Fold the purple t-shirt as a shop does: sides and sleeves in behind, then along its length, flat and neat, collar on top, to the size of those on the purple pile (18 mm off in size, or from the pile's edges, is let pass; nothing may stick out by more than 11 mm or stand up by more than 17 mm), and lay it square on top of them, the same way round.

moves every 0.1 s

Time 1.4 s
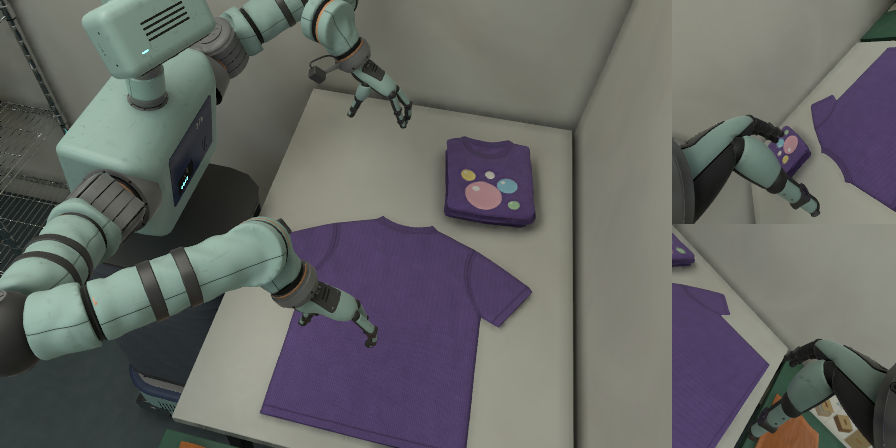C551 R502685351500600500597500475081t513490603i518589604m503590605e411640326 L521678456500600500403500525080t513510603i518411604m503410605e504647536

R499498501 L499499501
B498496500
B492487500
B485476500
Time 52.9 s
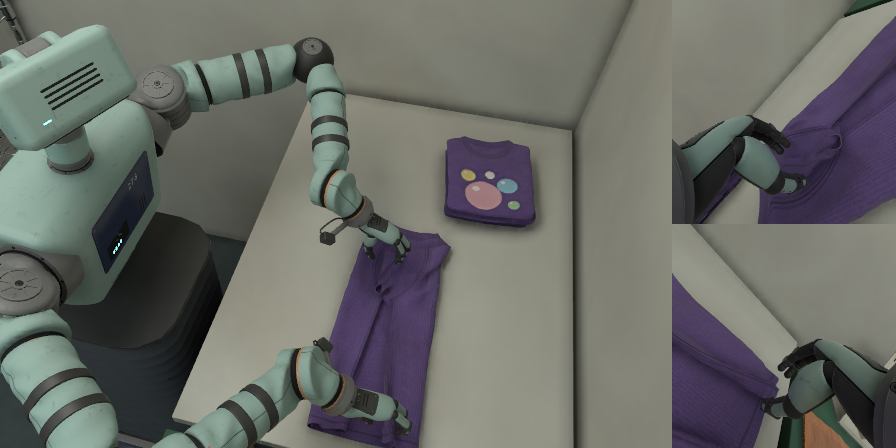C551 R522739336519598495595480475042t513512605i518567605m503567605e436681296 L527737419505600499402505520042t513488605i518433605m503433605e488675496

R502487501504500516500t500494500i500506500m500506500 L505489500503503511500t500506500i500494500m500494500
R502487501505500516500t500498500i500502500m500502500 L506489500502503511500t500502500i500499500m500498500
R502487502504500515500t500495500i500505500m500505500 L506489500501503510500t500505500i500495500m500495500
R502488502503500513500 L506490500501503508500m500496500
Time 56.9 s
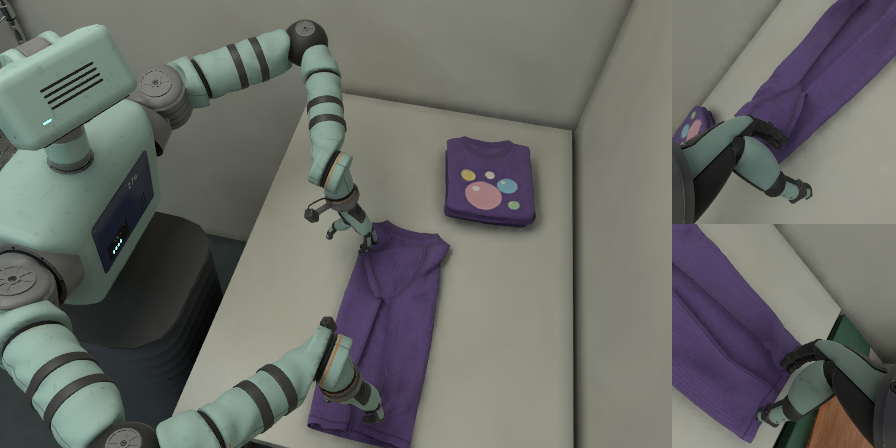C551 R507738342470595508592531476059t513504605i518575605m503575605e441671300 L507738428470595508408469524059t512497605i518425605m503425605e485669501

R497490501 L498492500500500499500
hold
R499498500
hold
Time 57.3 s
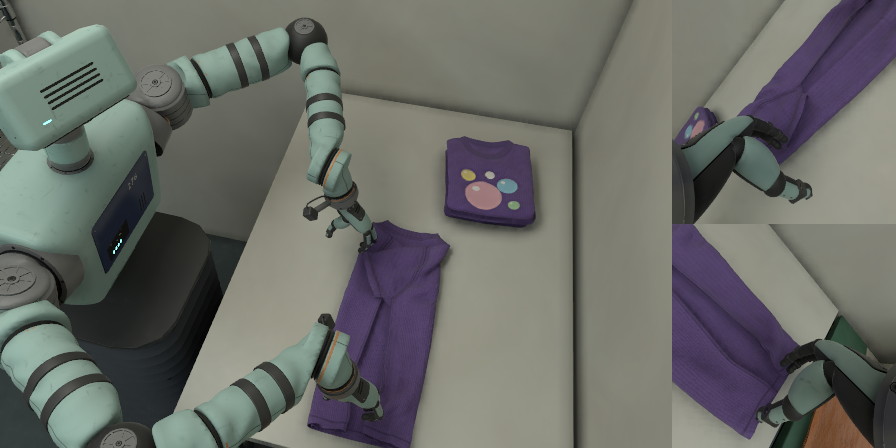C551 R507736342470595508592531476059t513504605i518575605m503575605e440670300 L507737428470595508408469524059t512497605i518425605m503425605e485668502

L499499501
R500499502 L499498502 B500500499
R501499504500499500500 L498498504500499500500 B500500496
R502498506 L498499506500498500500 B501500493
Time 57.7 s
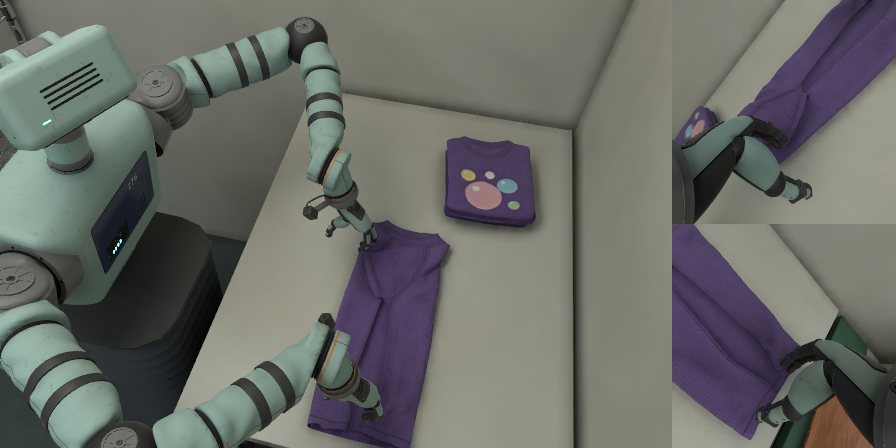C551 R507736343470595508592531476059t513504605i518575605m503575605e440670300 L507736428470595508408469524059t512497605i518425605m503425605e485668502

R503498508500498499500 L498499508500498500500 B501500491
R504499510500497499500 L498499509500498500500 B501500489
R505499512500497500500 L497499512500498500500 B501500487
R505498513500497500500 L496498514500497500500 B501500485
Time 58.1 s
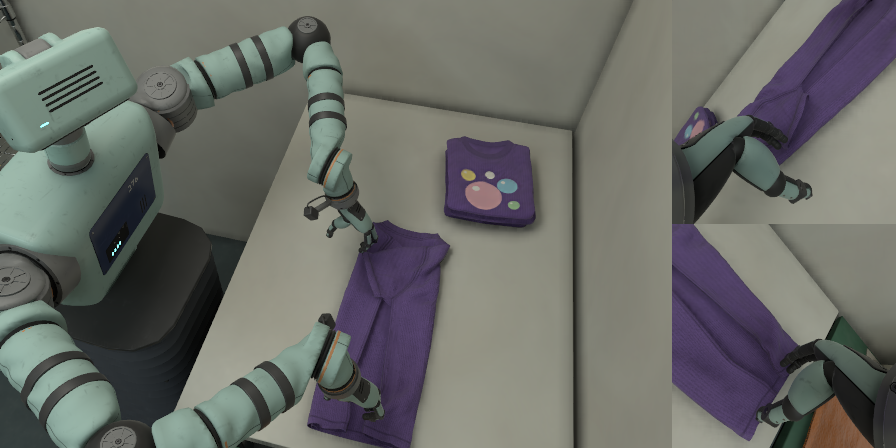C551 R507736343470595508592531477059t513504605i518575605m503575605e439671301 L507737428470595508408469524059t512497605i518425605m503425605e486667502

R506498515500497500500 L496498515500496500500 B501500483
R507498516500497500500 L496499516500496500500 B501500481
R508499518500496500500 L496499518500496500500 B501500480
R508499519500496499500 L496498519500496500500 B501500479
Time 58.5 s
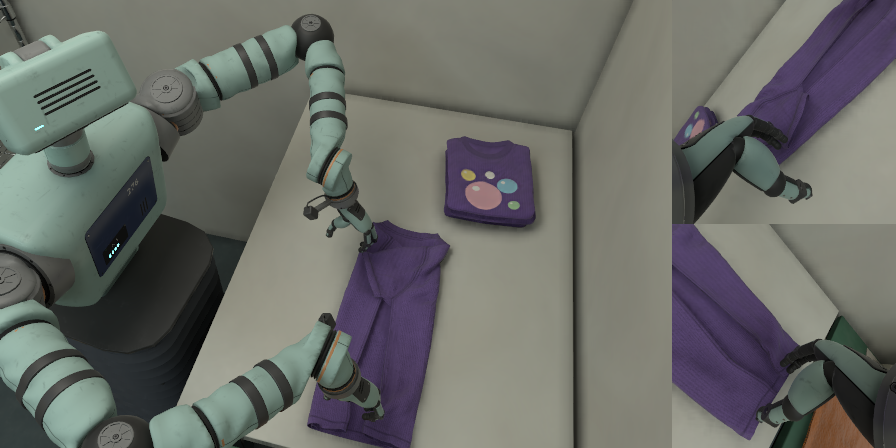C551 R507736342470595508592531476059t513504605i518575605m503575605e438672302 L507737428470595508408469524059t512497605i518425605m503425605e488666502

R508498520500496499500 L495498519501496500500 B501500478
R509498520500495500500 L495499520501495500500 B502500477
R509499520500495500500 L495499520500495500500 B502500477
R509499520500495500500 L496498519500496500500 B502500477
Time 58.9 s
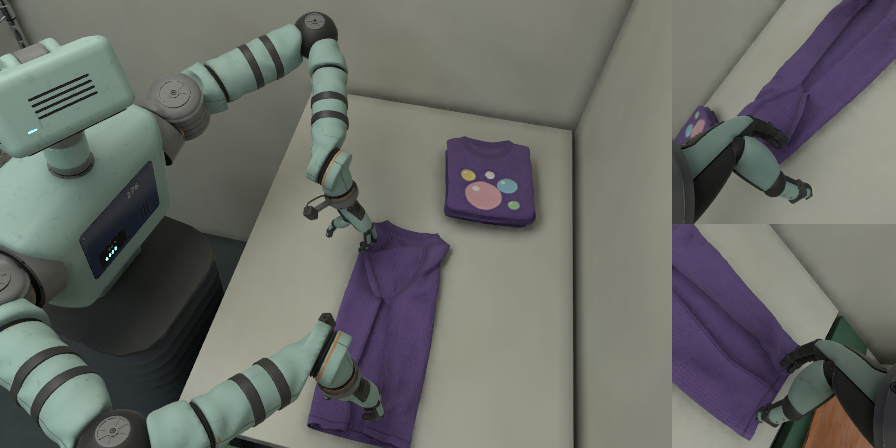C551 R507736343470595508592531476059t513504605i518575605m503575605e437673305 L507737428471595508408469524059t512497605i518425605m503425605e490665502

R508498520500496499500 L495498519500496500500 B501500477
R508498519500496499500 L495498519500495500500 B501500478
R507498519500496500500 L495498518500496500500 B501500479
R507498517500496500500 L496498517501496500500 B502500480
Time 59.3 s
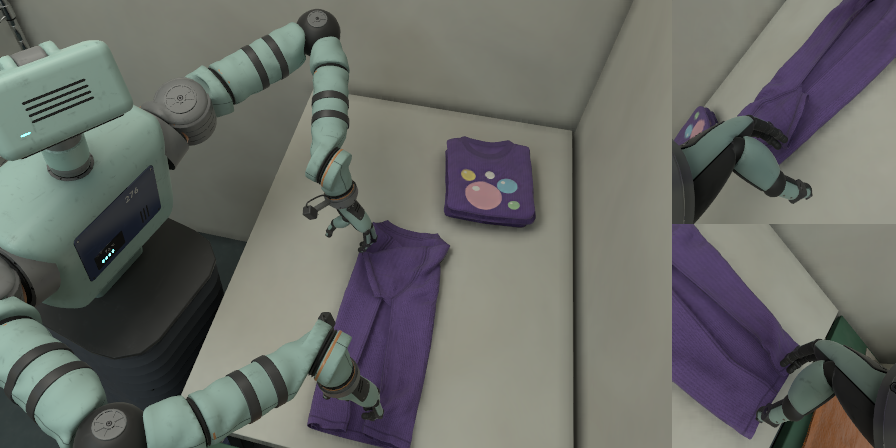C551 R507736343470595508592531476059t513504605i518575605m503575605e435674307 L507736428471595508408470524059t512497605i518425605m503425605e491663502

R507499516500496499500 L497499516501496500500 B501500481
R507499514500497499500 L497499514500497500500 B501500482
R505499513500497500500 L496498513500497500500 B501500484
R504498511500497500500 L496498511500497500500 B501500487
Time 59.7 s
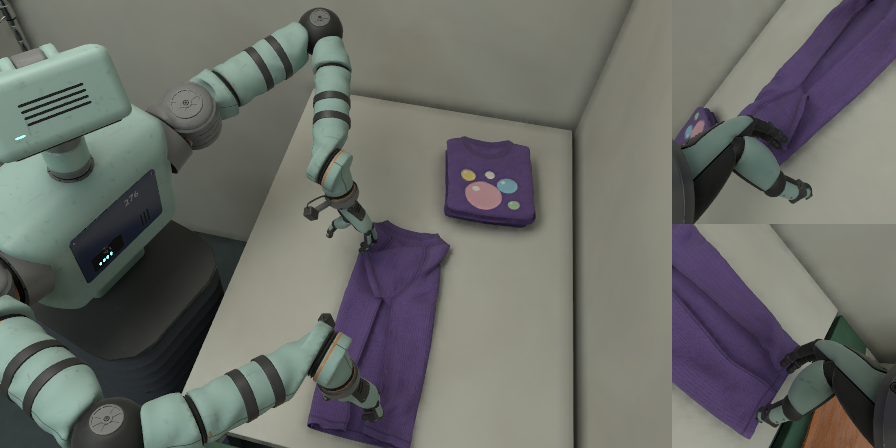C551 R507736342470595508592531476059t513504605i518575605m503575605e433675309 L507737428471595508408469524059t512497605i518425605m503425605e492662501

R503498509 L497499509500498500500 B501500489
R502498507500498499500 L497498507 B501500491
R502499505 L498498505500499500500 B500500494
R500499503 L498498503 B500500496
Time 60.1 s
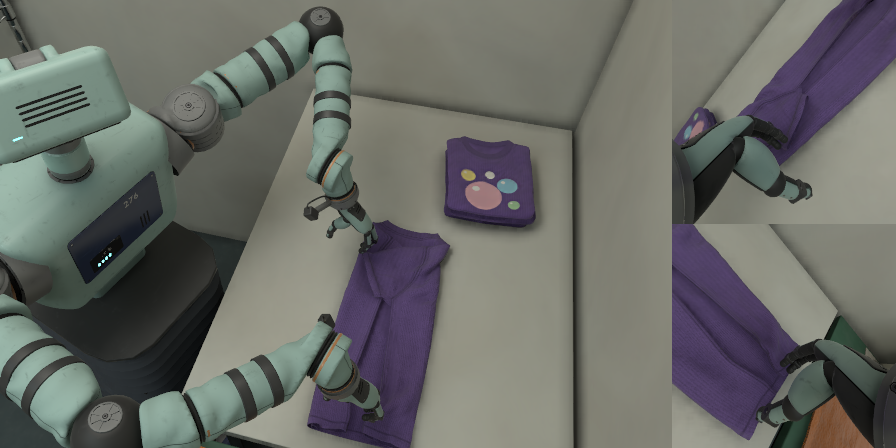C551 R507736342470595508592531476059t513504605i518575605m503575605e432675310 L507737428470595508408469524059t512497605i518425605m503425605e493661500

hold
hold
Lt500501500i500499500m500499500
R498498500500497499500 L502497500500503499500
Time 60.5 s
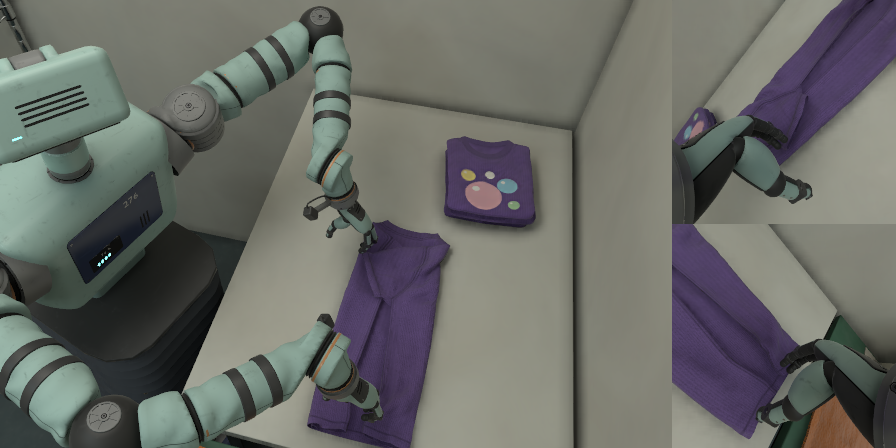C551 R507736342471595507592530476059t513504605i518575605m503575605e432675310 L507736428471595508408469525060t512497605i518424605m503424605e493661500

R497497500500495498500 L506496500499505499500
R496497501500493498500t500504500i499497500m500498500 L508495499498507498500
R496497501501492498500t500501500i499499500 L509494499499508498500
R496497501501491498500t500505500i500497500 L510495499499509498500
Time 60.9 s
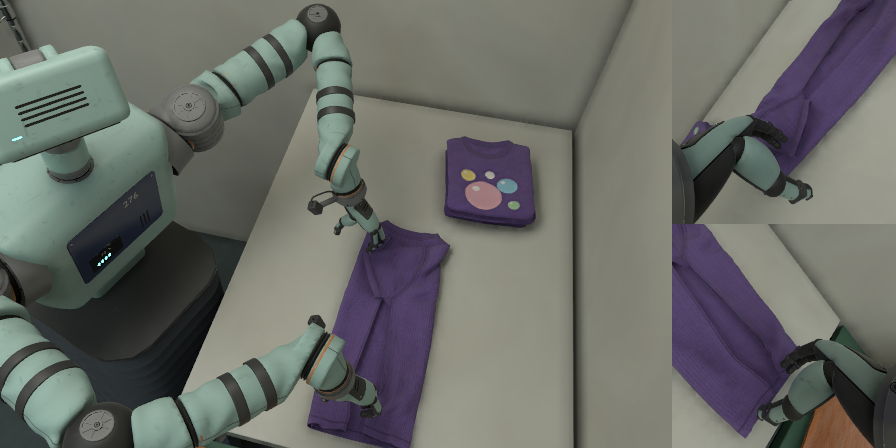C551 R506736343473596505595528487056t513505605i517573605m503574605e431676308 L512735428474596510411472536061t512498605i518424605m503424605e491660502

R496498500500490497500t500501500i500499500m500499500 L511495499498510498500
R496497500500488497500t500503500i500497500m500499500 L513495499498511497500
R495497501501487497500t500499500i500499500 L514495499498512497500
R495498501501487497500t500504500i500497500m500498500 L514495499498513497500
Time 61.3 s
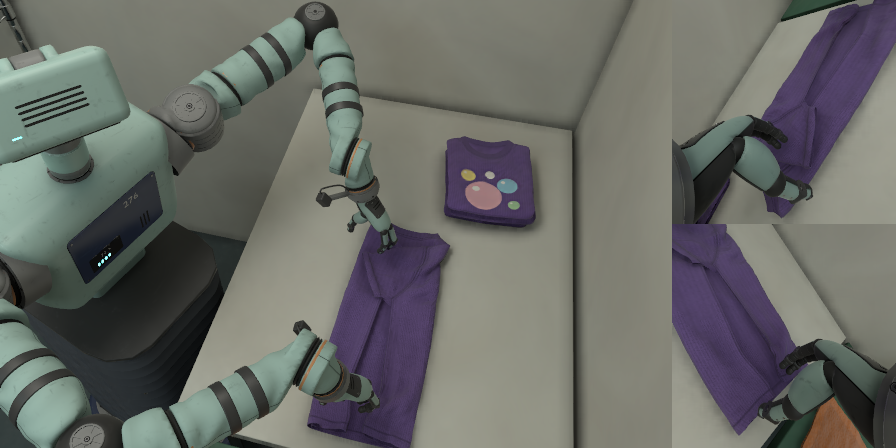C551 R505735343477597501597523505052t513507605i518571605m503573605e428678305 L518734427479597511418477552061t512498605i518424605m503424605e490660503

R495497501501487496500t500501500i500499500m500498500 L515495499497514497500
R494498501501486496500t500504500i500497500 L516496499497514496500
R494498501501485496500t500500499i500499500m500498500 L516497499498515496500
R495498501501484496500t500503500i500498500 L516497499498516496500
